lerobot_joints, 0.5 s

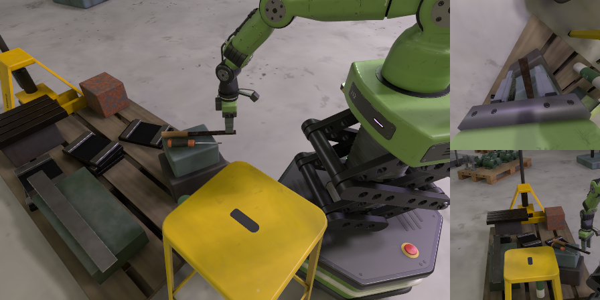R joints 39 93 -3 59 -3 27 -30, 381 -304 402, 0 0 -100, 13 99 0, 41. Torso joints 11. Camera 515 466 1056, -11 -70 -71, -99 17 -2
{"j1.pos": 39.4, "j2.pos": 92.8, "j3.pos": -2.5, "j4.pos": 59.4, "j5.pos": -3.0, "j6.pos": 27.4, "j7.pos": -30.5, "grip.pos": 44, "t1.pos": 11.4}

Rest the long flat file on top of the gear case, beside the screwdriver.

{"j1.pos": 39.8, "j2.pos": 75.8, "j3.pos": -1.2, "j4.pos": 81.6, "j5.pos": -1.3, "j6.pos": 22.4, "j7.pos": -32.2, "grip.pos": 44, "t1.pos": 9.4}
